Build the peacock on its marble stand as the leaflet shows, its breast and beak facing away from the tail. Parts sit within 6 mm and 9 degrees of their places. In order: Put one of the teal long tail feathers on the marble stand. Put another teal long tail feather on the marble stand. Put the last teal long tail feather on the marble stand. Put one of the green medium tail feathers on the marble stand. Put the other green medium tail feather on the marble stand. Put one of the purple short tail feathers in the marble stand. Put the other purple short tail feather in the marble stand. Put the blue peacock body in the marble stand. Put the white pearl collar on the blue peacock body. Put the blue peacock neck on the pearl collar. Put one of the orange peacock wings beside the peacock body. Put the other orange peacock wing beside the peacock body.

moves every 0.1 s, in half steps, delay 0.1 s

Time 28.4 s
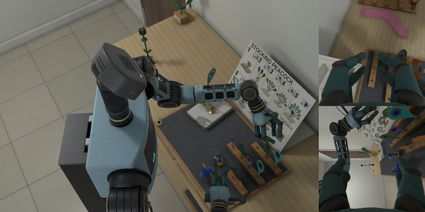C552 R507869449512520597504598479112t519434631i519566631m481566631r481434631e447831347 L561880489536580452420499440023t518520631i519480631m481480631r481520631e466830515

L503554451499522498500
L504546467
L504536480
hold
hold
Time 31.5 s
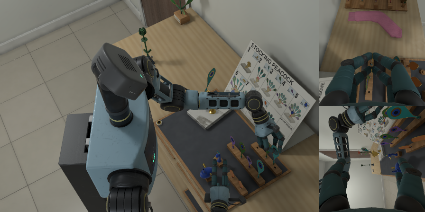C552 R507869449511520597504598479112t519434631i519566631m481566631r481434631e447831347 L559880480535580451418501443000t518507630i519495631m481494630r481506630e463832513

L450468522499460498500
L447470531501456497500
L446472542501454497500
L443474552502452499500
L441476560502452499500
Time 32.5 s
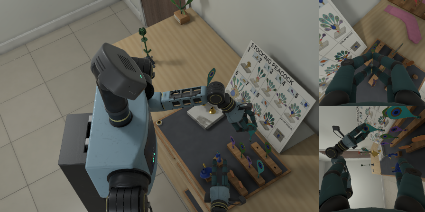C552 R507869449511520597504598479112t519434631i519566631m481566631r481434631e447831347 L536870505558580485471504404000t518507630i519495631m481494630r481506630e428833512

L430484606500452500500
L429486608500452500500
L430486610500452500500
L429486608500450500500
L429486608500450500500
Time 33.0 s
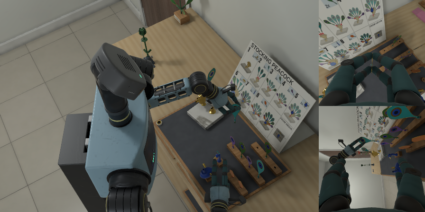C552 R507869449511520597504598479112t519434631i519566631m481566631r481434631e447831347 L523866528560580505505503400000t518507630i519495631m481494630r481506630e415830508

L429486606497450499500
L429488602497452499500e473490479
L431488599497452499500e479492479
L431488595499452498500e485496480
L430488591500452500500e491498478
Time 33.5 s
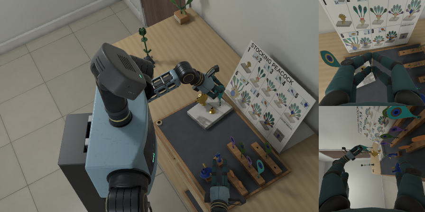C552 R507869449511520597504598479112t519434631i519566631m481566631r481434631e447831347 L509863550556579524539500408000t518507630i519495631m481494630r481506630e410828503

L430490585500454500500e495500483
L434490575500460500500
L441492565500468500500
L450496549500478500500
L464504532500486500500
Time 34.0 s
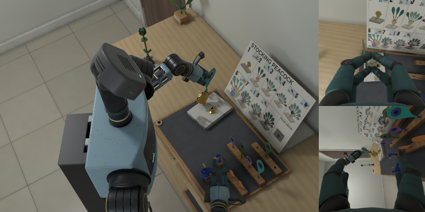C552 R506869449511520597504598479112t519434631i519566631m481566631r481434631e447832347 L496861566548579537561500421000t518507630i519495631m481494630r481506630e408828501

L477506520500492500500
hold
hold
hold
L499500498i500515493
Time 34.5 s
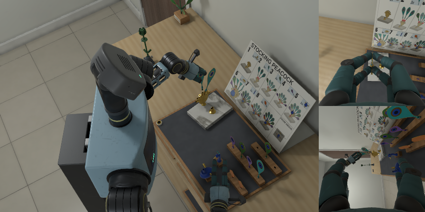C552 R506869449511520597504598479112t519434631i519566631m481566631r481434631e447832347 L493862568547579539564500423000t518507630i519495631m481494630r481506630e407828500

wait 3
L497504499500498500500
L499510496
L499514496500496500500
L499514496
L497512499
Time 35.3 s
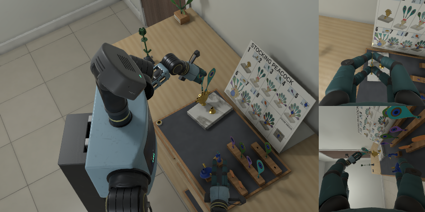C552 R506869449512520597504598479112t519434631i519566631m481566631r481434631e447832347 L493864568546579540565500424000t518507630i519495631m481494630r481506630e408828499

L497510499
L497510499
L499510498
L499512498
L500514500
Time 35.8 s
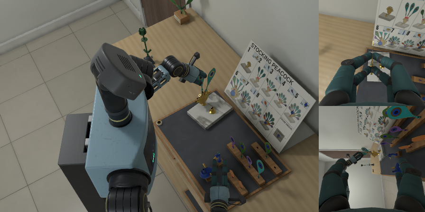C552 R506869449512520597504598479112t519434631i519566631m481566631r481434631e447832347 L493866568546579540565500424000t518507630i519495631m481494630r481506630e408828498

L498516501
L497514499
L497512499
L497508499
hold
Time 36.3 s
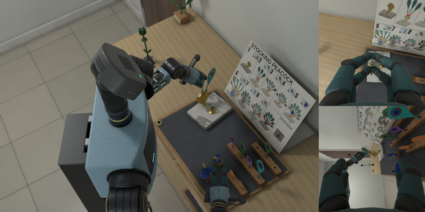C552 R506869449512520597504598479112t519434631i519566631m481566631r481434631e447832347 L493869568546579540565500424000t518507630i519495631m481494630r481506630e409829497

hold
Lt500493497i500511494m500511494r500489494
Lt500498499i500504498m500504498r500496498
Lt500501500i500499500m500499500r500501500
Lt500503500i500497500m500497500r500503500
Lt500505500i500495500m500495500r500505500
Lt500513500i500485500m500487500r500513500
Lt500510500i500487500m500489500
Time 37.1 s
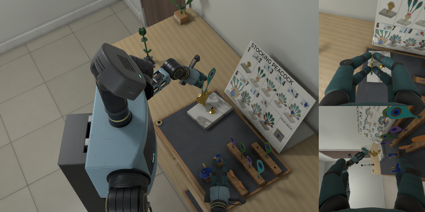C552 R506869449512520597504598479112t519434631i519566631m481566631r481434631e447832347 L493870568546579540565500424004t518511630i519491631m481490630r481510630e409829497

Li500491500r500508501
Lm500497500
Lt500500501
hold
hold
L497498499
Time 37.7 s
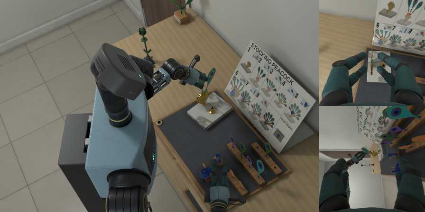C552 R506869449511520597504598479112t519434631i519566631m481566631r481434631e447832347 L493870568546579540565500424023t518520631i519480631m481480631r481520632e409829497

L494486495
L491470490
L488448483500502500500
L489434478501506502500e477484505
L500438473502514506500
L512450473501524510500
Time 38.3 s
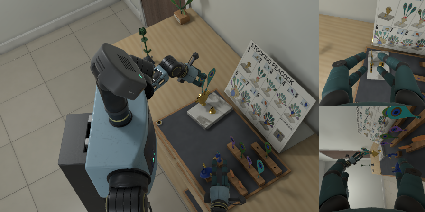C552 R507869449511520597504598479112t519434631i519566631m481566631r481434631e447831347 L491861565546579539564500423023t518520631i519480631m481480631r481520632e405826498

L525468471500532515500
L532482469499538517500
L535494464500542519500
L538500461500544519500
L539506456498544520500
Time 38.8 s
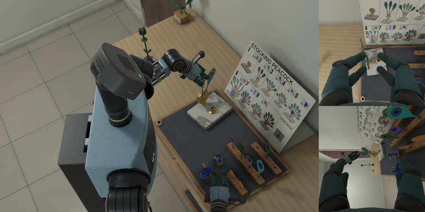C552 R506869449512520597504598479112t519434631i519566631m481566631r481434631e447831347 L497856559545584529543507410023t518520631i519480631m481480631r481520632e406825509

L541510451498544520500
L543514444498544521500e531496564
L543516438498544521500
L545518431498544521500
L547522424498542521500
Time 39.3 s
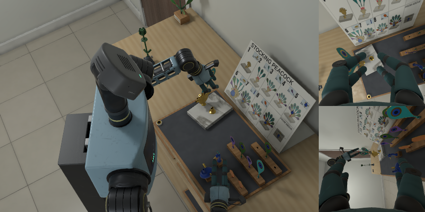C552 R507869449512520597504598479112t519434631i519566631m481566631r481434631e447832347 L506859547539591515512511401023t518520631i519480631m481480631r481520632e413825521

L550524419500542521500
L552526412502544518500
L552528406502544518500
L551530402503544518500
L554532397503544516500
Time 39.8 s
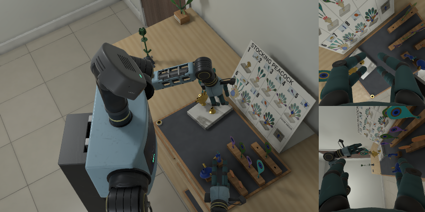C552 R507869449512520597504598479112t519434631i519566631m481566631r481434631e447832347 L516865529528596505479511403023t518520631i519480631m481480631r481520632e428826528

L552532393503546516500
L554534391503546516500
L553534389502546514500
L553534387502546514500
L553534387502546514500
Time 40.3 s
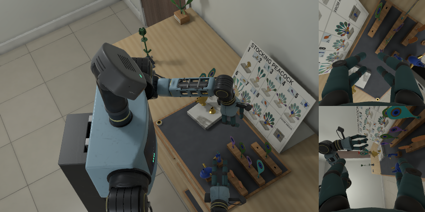C552 R507869449512520597504598479112t519434631i519566631m481566631r481434631e447832347 L527873507517599501448510415023t518520631i519480631m481480631r481520632e447830526

L552534385502546514500
L551534388502544512500
L551534388500542513500
L549534390500540513500
L544532400499534511500
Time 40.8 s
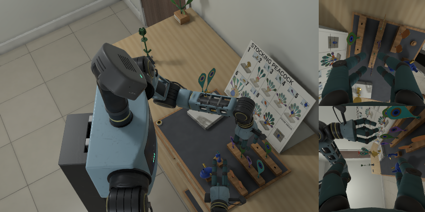C552 R507869449512520597504598479112t519434631i519566631m481566631r481434631e447832347 L537881484506600500423505436023t518520631i519480631m481480631r481520632e466831513

L536530413500528508500
L526528435500518506500
L517526455499512503500
L509528474
L505530488
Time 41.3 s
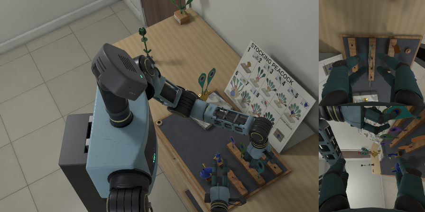C552 R507869449512520597504598479112t519434631i519566631m481566631r481434631e447832347 L544887469500600500414500449023t518520631i519480631m481480631r481520632e475829503

L501522496
L497512499500500500500
hold
L498500501
hold
